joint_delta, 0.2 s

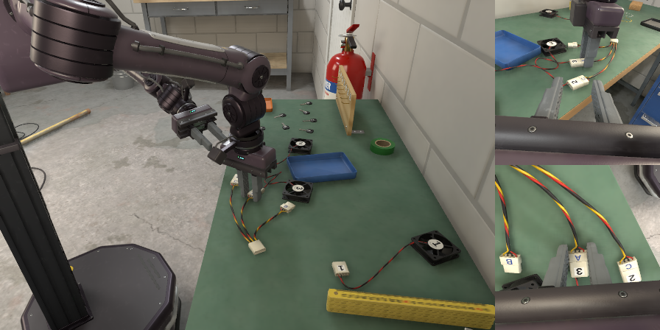R joints 91 97 -112 108 -67 -6 78, 332 -485 15, 5 1 -100, -35 94 -1, 22. L joints 44 5 -90 86 -8 -5 -136, 342 -321 71, 7 -96 -27, -100 -7 -1, 35. Torso joints 725. Camera -35 -1025 491, 47 71 -52, 82 -57 -3

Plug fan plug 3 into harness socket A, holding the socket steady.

R500498500498500502495511
